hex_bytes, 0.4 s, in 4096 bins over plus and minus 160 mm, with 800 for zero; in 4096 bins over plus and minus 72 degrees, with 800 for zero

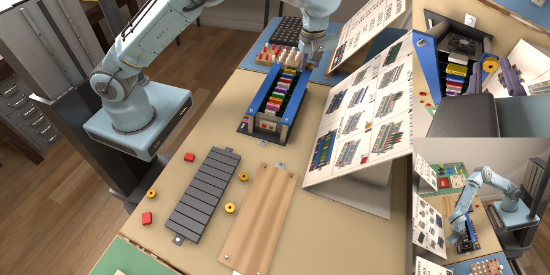R 271 455 665, 0 100 0, 100 0 8, 31. Base. Camera 567, -9 76 65, 99 11 0

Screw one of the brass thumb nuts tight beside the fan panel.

77282F7FD7F7802321907800800800
